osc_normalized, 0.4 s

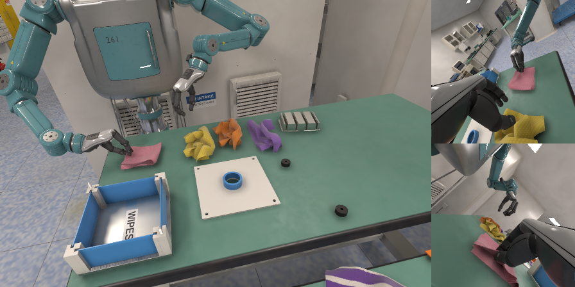R 389 -45 30, 2 64 -77, 2 77 64, 0, tips 14 38 125, 18 50 125, 4 46 125. L 345 175 132, 6 -6 -100, -65 75 -8, 32, tips 15 -23 124, 21 -70 125, 4 -70 125. Base. Camera 1102 175 503, -81 10 -57, 18 98 -8

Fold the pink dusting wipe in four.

[-0.004, -0.008, -0.001, 0.000, 0.000, 0.000, 0.86, -0.010, -0.162, 0.037, 0.006, 0.174, 0.034, -0.002, 0.147, 0.027, 0.000, 0.000, 0.000, 0.000, 0.000, 0.000, 0.34, 0.000, 0.000, 0.000, 0.000, 0.000, 0.000, 0.000, 0.000, 0.000, 0.000, 0.000, 0.000]
